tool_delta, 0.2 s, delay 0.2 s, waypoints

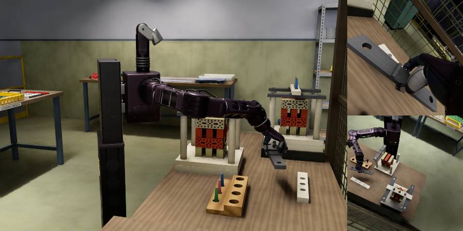R 396 440 1332, 0 100 0, 100 0 -9, 34, tips 13 15 104, 20 62 105, 5 62 105, -8 34 48, -18 33 44. Base. Camera 586, 0 21 98, 100 0 0

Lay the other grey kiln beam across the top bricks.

R572473431500500471486t502527492i498484496m500486496r499502499l500501499 B500500500
